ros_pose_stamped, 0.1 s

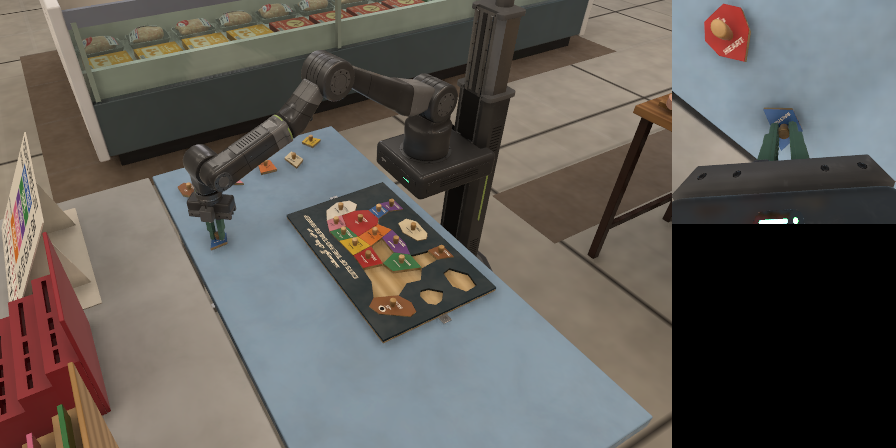R 785 67 24, 0 0 -100, -80 61 0, 13. Base. Camera 1014 1163 945, -36 -68 -64, -88 48 -1
pose: {position: {x: 0.7854, y: 0.0667, z: 0.0244}, orientation: {x: 0.444, y: -0.896, z: 0.000, w: 0.001}}
gripper: {position: 0.0131}
base: {forward: 0.0000, left: 0.0000, turn_left: 0.000}

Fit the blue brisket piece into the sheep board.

pose: {position: {x: 0.7852, y: 0.0677, z: 0.0353}, orientation: {x: 0.444, y: -0.896, z: 0.001, w: 0.001}}
gripper: {position: 0.0001}
base: {forward: 0.0001, left: -0.0002, turn_left: 0.000}
